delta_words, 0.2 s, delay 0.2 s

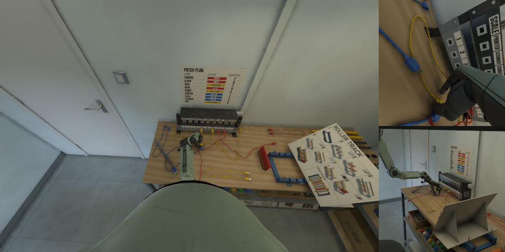R 84 926 564, 53 85 1, -3 1 100, 14, tips 20 33 148, 20 80 150, 7 53 90, -13 48 79. Base. Head 2 51. Camera 944, 0 78 63, 100 0 0

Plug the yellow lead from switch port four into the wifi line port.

R right 12 near 1 ccw 1 open 1t500500500i499501500m501500500r500500499 B500500500
